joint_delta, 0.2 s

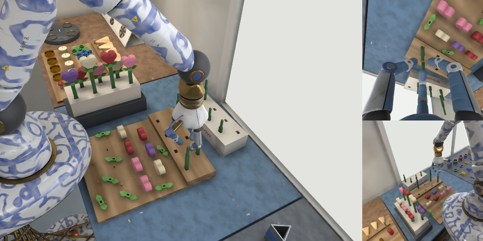R joints 20 27 -2 111 1 41 -106, 458 -159 164, 1 0 -100, 11 99 0, 25, tips 0 -20 147, 18 10 147, -17 10 146. Torso joints 588. Base. Camera 131 -592 792, 40 58 -71, 84 -54 4

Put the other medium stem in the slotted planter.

R502507499506498487498499i500500500m500500500
